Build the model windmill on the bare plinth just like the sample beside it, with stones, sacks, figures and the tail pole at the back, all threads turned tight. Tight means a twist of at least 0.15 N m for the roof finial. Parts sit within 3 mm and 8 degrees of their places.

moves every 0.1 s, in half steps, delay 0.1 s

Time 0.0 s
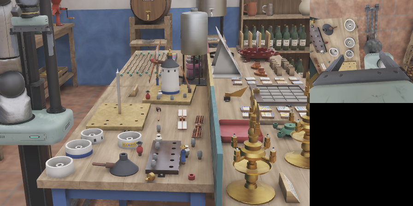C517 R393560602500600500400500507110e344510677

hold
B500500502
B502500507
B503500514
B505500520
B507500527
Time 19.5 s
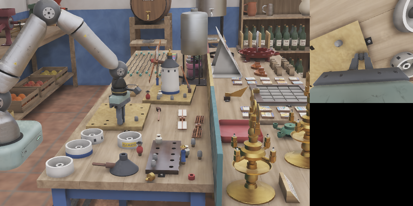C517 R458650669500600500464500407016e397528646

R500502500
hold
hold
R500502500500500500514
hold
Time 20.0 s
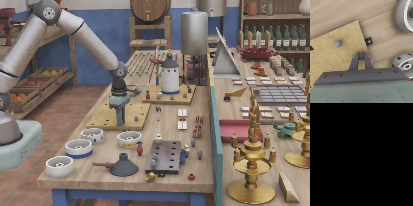C517 R458650669500600500464500407016e397529646

hold
hold
R500480498
R502448496500504500500
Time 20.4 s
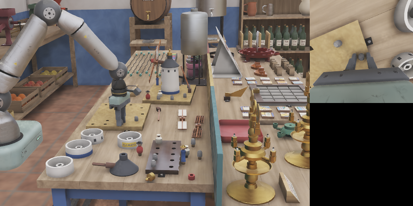C517 R458649669500600500464500407030e396528646

R517434480500510500500
R540446452500518502500
R557464428500522502513
R564478417500522500500
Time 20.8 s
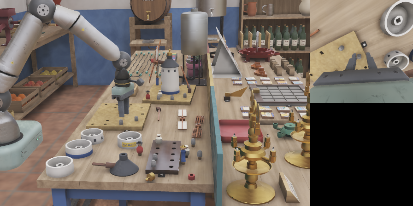C517 R464638662499600500455500411030e394525643

R566488415500520500500
R566494415500518500500
R566498415498518500500
R566500417498520500500
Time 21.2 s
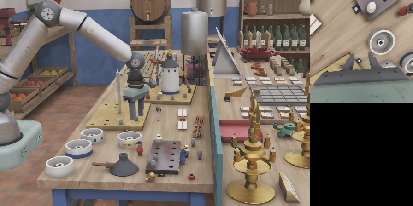C517 R478635643499600500442500418043e401529637

R568502416500520500500
R566506415500520498500
R557518424500520498500
R545534443500520500500
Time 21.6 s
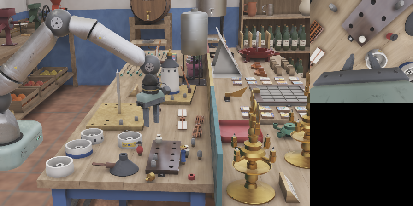C517 R493636624499600500430500428043e411537631

R528534467498516500500
R512518487
hold
R500500500
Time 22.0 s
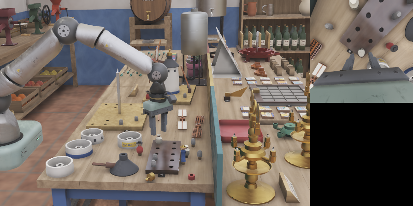C517 R498641618499600500424499435043e418544628

hold
R500508500
R500520500
R500528500502500498500
R500532502
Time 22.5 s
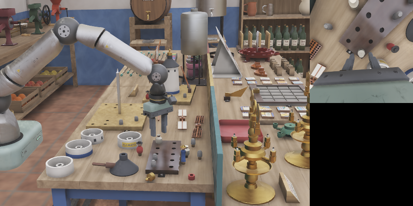C517 R498644618499600500424499435043e418544628

R498530500
R500526500
R500516500
hold
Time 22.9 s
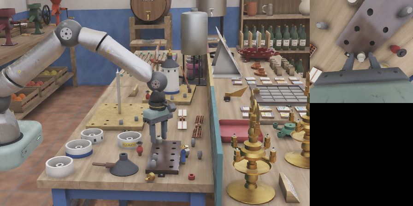C517 R498650618500600500424500435043e420546628

hold
R500500500500500500460
R500500500500500500460
R500500500500500500473
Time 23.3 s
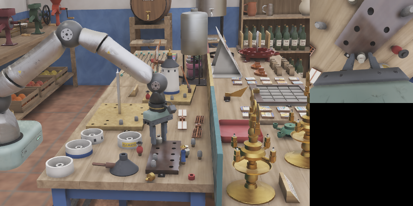C517 R498651618500600501424500435027e420547628

hold
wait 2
R498468504500498500500
R491436511500494500500
R470430535500488500500
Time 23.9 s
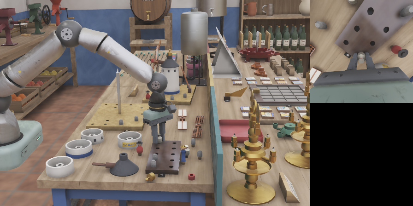C517 R498648619500600501425500434024e419545628

R449444558500484500500
R435458571498482500500
R431468574500484502500
R430480578500486502500
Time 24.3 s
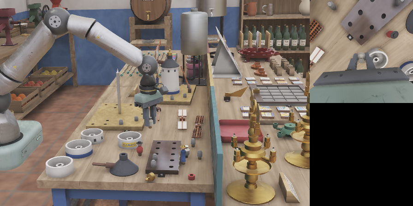C517 R488635630501600500432501426024e408534632

R430486580500486500500
R430492582500486500500
R430496580500486502500
R430502580500486502500
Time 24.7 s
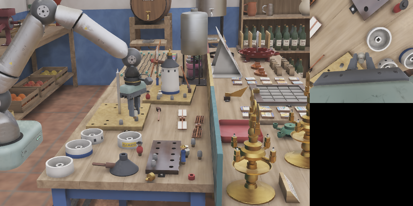C517 R473632647501600500441501419024e396526638

R430506580500486500500
R428512580500486500500
R430518576500484500500
R432528577502484500500
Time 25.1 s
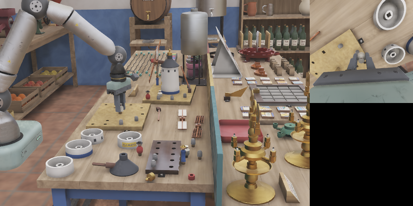C517 R457633665501600500450500413024e387521642

R437538573502484502500
R453546555500484502500
R470548535500486500500
R486530516
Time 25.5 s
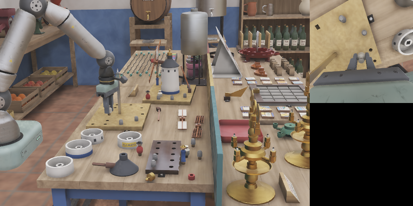C517 R444641680500600500461500408024e385522648

hold
R500500500
R500500500
hold
R500502500
R500506500500500502500
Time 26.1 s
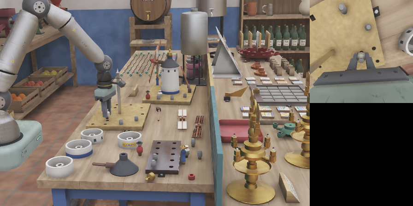C517 R442645682500600500464500407024e386523649

R500508500
R500510500
R500510500
R500510500
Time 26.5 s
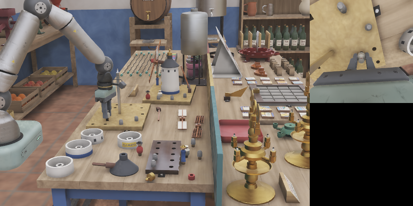C517 R442647682499600500464500407024e387524650

R500510498
R500510500
R500510500
R500508500
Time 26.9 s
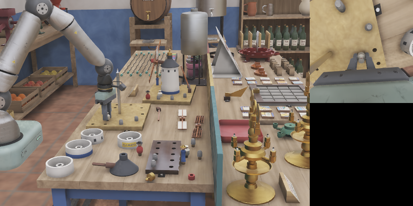C517 R442649682499600500464500407024e389525651

R500506500
hold
hold
R500500500
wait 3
R500500500500500500513
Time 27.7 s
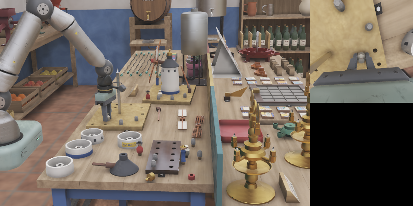C517 R442650682499600500464500407024e389525651

hold
hold
hold
R500488500
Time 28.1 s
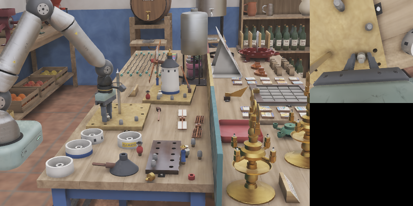C517 R442650682499600500464500407037e389525651

R500460500
R505438489500502500500
R519438462500510500500
R530452437500516500500
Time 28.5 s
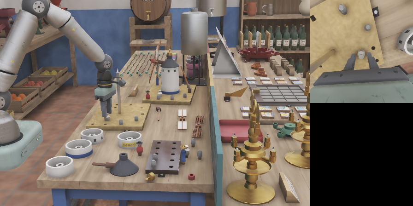C517 R442642681500600500463500407037e385522648

R538468420500516500500
R543482412500516500505
R543492410500514500500
R543494408500512500500
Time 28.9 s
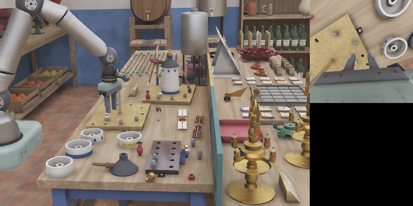C517 R451634662500600501451500413042e384520639

R543496408500512500500
R543498410498512500500
R543498410498512500500
R543498408500512500500
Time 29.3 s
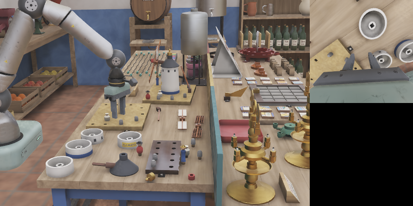C517 R459634645500600500445500417042e388521635

R543500406500514500500
R543500410500514500500
R543502410500512500500
R543506408498512498500
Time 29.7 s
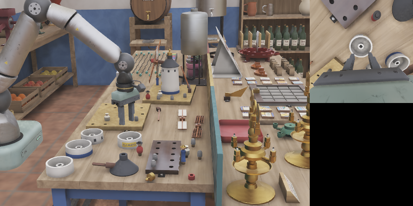C517 R469633625499600501436500423042e394524629

R543510410498514498500
R540516418500516500500
R530530435500516500500
R519534458500512500500
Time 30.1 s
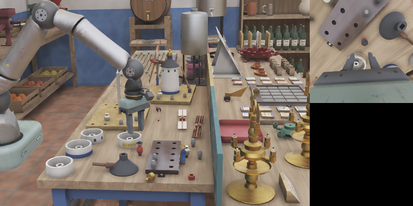C517 R478635605500600500428500430042e403530623

R510518481
R502504496498502498500
hold
R500500502500500500500
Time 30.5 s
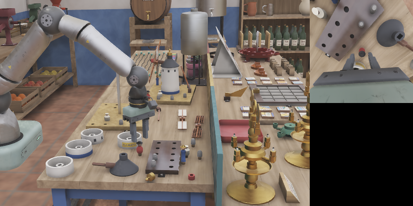C517 R481640599500600500425500434042e407533621

hold
R500500500
R498506500
R498520498
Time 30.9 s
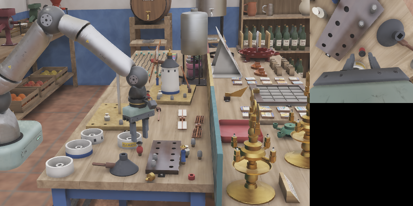C517 R481640600500600500425500434042e407533621

R496534498500502500500
R498542498
R498542500
R500536500
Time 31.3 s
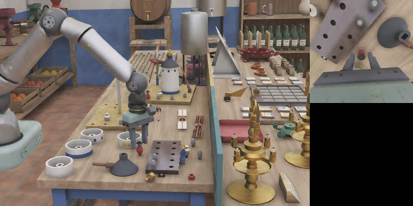C517 R480646599500600500424500435042e410535620

R500524500
hold
hold
R500500500500500500460
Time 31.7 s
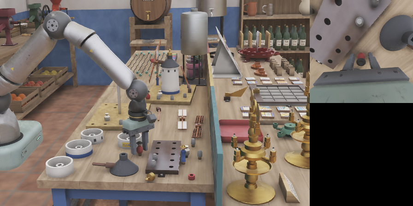C517 R480652599500600500424500435042e412537620

R500500500500500500460
R500500500500500500474
hold
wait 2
R498470504500498500500
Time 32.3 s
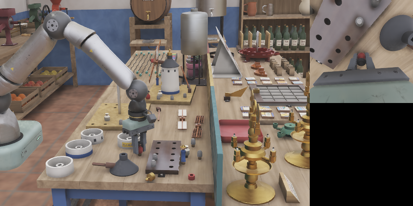C517 R480652599500600500424500435023e412537620

R493440511500494500500
R476432533500488500500
R459444556500486502500
R449456572500484500500
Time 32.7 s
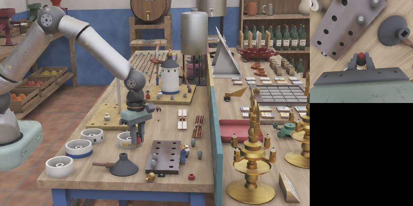C517 R478642602500600500427500431023e406532622

R445468576500484500500
R442478578500486502500
R440482579500488502500
R440486581500488500500
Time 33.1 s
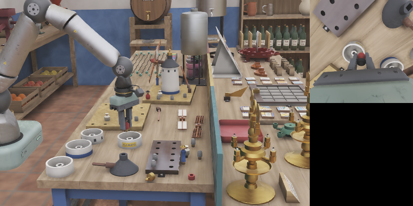C517 R466634619500600500436500423023e393523628

R442492582500488500500
R442496582500488502500
R442500582502488502500
R440504581502488500500
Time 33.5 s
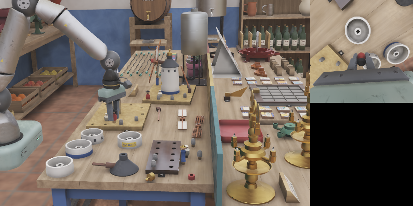C517 R451632639500600500444500417023e380517633

R440508581500488500500
R442512582500486500500
R444518580500486500500
R444526578500486500500
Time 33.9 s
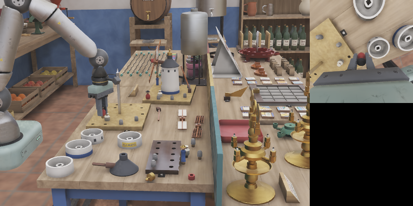C517 R438635657500600500453500412023e374515637

R447536572502486500500
R459544554502486500500
R474544535500488500500
R488528517500492502500
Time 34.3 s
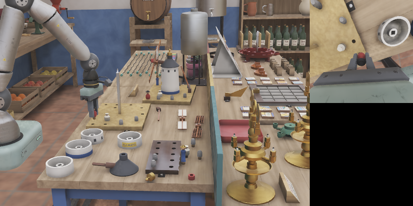C517 R429642670500600500461500408023e375516641

hold
hold
hold
hold
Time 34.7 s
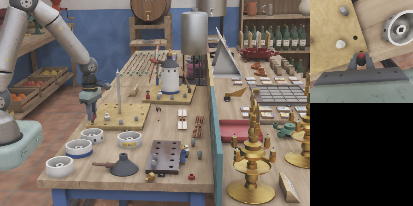C517 R427645672500600500465500406023e377517643

R500502500
R500506500502500500500
R500508500
R500510500
R500510500
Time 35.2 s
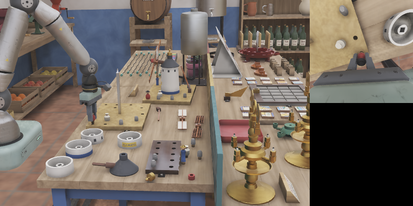C517 R427646672499600501465500407023e378518643

R500510500
R500508500
R500510500
R500510500
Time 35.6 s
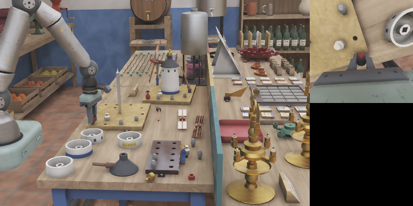C517 R427648672499600501465500406023e379518644

R500510500
hold
hold
R500500500500500500513
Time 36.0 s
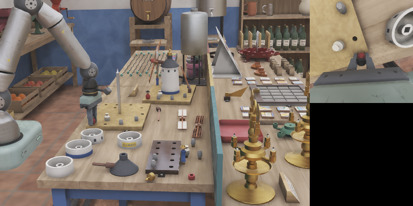C517 R427650672499600501465500406023e380519644

hold
hold
hold
R500494500
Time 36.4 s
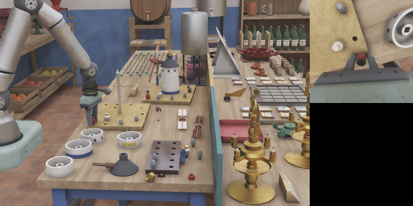C517 R427650672499600501465500406036e380519644

R500466500
R502438496500502498500
R512430483500512500500
R526440465500524500500
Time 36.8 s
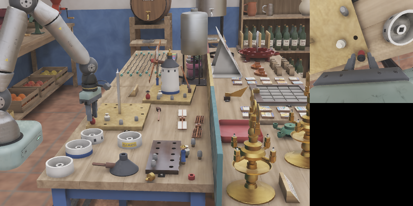C517 R427643672500600501464501407036e375516641

R541462442500528500500
R553480426500528500500
R562492417500526500500
R562496417500524500500
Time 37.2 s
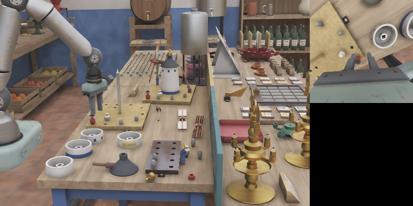C517 R436634660500600501447501415036e372515636

R560500417498522500500
R560502417498522500500
R560502419500522500500
R562504417500522500500
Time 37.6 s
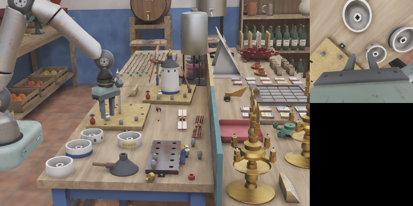C517 R451633640500600501431501428036e382518632

R562506417500520500500
R560504419500520500500
R560504417498520500500
R560506417498520498500
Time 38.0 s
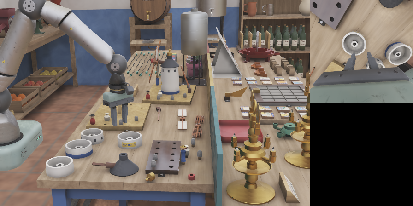C517 R463634624500600501422500438036e390521629

R560508417500522498500
R560508417500522500500
R562510417500522500500
R560510419498522498500
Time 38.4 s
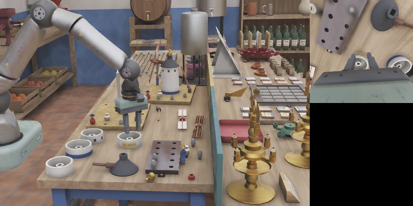C517 R478636603500600501411500454036e405531622

R560514419498524498500
R558520422500528500500
R548530435500528500500
R534536454500526498500
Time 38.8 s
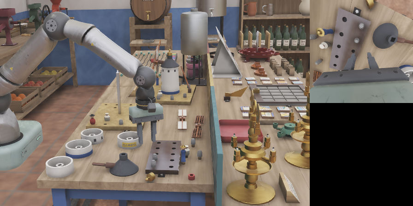C517 R489639587500600500405500469036e414540617

R517524476498516498500
R505508493498506500500
hold
hold
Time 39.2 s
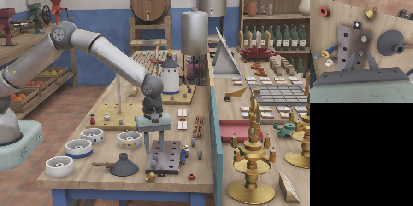C517 R494644581500600500402500482036e419546614

R502516500
R504530502
R504534502
R500526502
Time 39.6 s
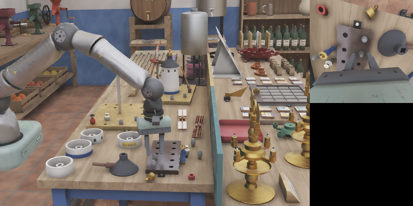C517 R494647581500600500402500482036e420548614

R498516500
hold
hold
R500498500502500500464
